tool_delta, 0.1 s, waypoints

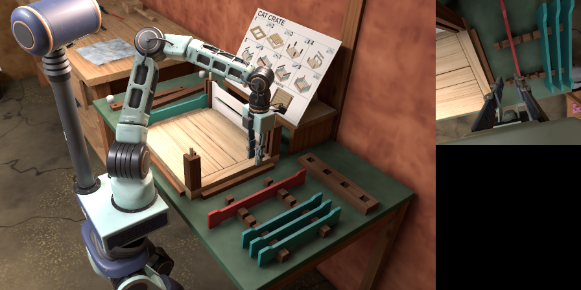R 127 801 1051, -1 100 -1, 55 0 -84, 29. Base. Camera 1001, 0 58 81, 100 0 0

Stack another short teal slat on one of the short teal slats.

R504615532500500500500 B500500500
